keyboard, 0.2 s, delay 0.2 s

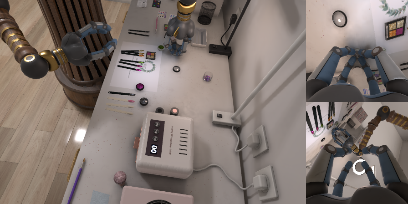R -144 514 630, 79 0 61, 0 -100 0, 51, tips 0 -36 178, 35 0 179, 0 35 179, -35 0 179. L 161 670 751, 0 100 0, -93 -1 -36, 17, tips 0 19 178, 21 0 178, 0 -18 178, -19 0 178. Camera 1442, 6 84 54, 100 -7 0

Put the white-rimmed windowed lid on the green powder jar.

L> a1 r8 w1 x15
